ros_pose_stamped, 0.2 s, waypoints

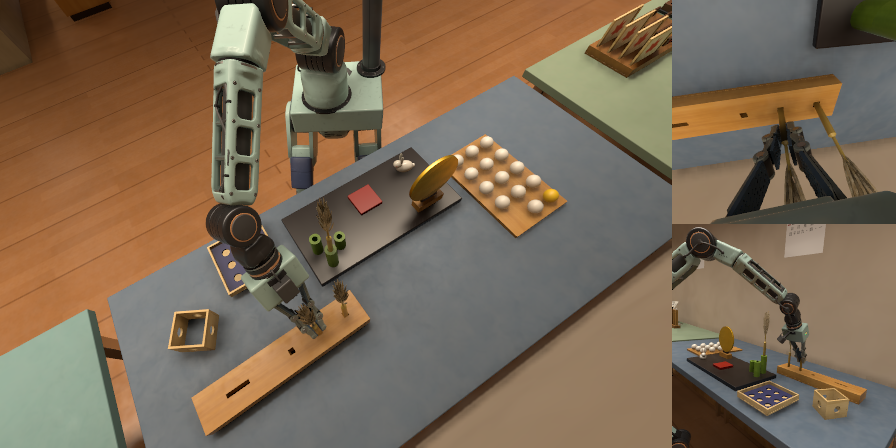R 694 -3 97, 38 36 -85, -69 73 -1, 11. Base. Camera 821 99 772, -47 -8 -88, -2 100 -8
pose: {position: {x: 0.6939, y: -0.0026, z: 0.0973}, orientation: {x: -0.356, y: 0.894, z: 0.098, w: 0.254}}
gripper: {position: 0.0112}
base: {forward: 0.0000, left: 0.0000, turn_left: 0.000}

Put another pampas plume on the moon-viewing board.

pose: {position: {x: 0.6939, y: -0.0026, z: 0.1133}, orientation: {x: -0.356, y: 0.894, z: 0.098, w: 0.254}}
gripper: {position: 0.0084}
base: {forward: 0.0001, left: -0.0001, turn_left: 0.000}
